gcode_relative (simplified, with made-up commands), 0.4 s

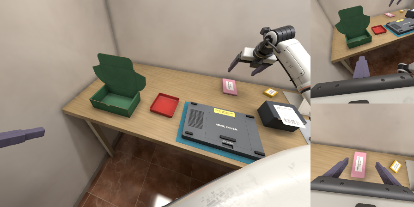R 514 -696 134, 42 -38 -83, -67 -75 0, 108. L 452 228 166, 46 -64 -62, -81 -59 0, 0. Base. Head -22 46. Camera 145 -30 488, 64 -26 -72, -37 -93 0

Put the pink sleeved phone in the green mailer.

T1 G91 G1 X9.6 Y2.7 Z-60.3 A-2.7 B-3.1 C0.4 S108.0
T2 G91 G1 X0.0 Y0.0 Z0.0 A0.0 B0.0 C0.0 S0.5
